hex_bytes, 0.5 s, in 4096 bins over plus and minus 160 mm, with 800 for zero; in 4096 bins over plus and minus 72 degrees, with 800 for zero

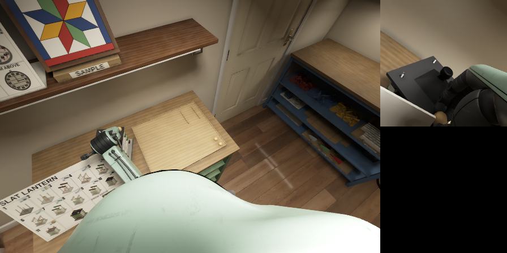R -386 747 374, 0 100 0, -43 -1 90, 15, tips 19 38 148, 31 74 150, 7 72 149, -14 51 67. Base. Camera 936, 0 83 55, 100 0 0

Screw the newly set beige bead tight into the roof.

8057F980480C7F96C1D8B7E776382080F852818802837818800800800800800800
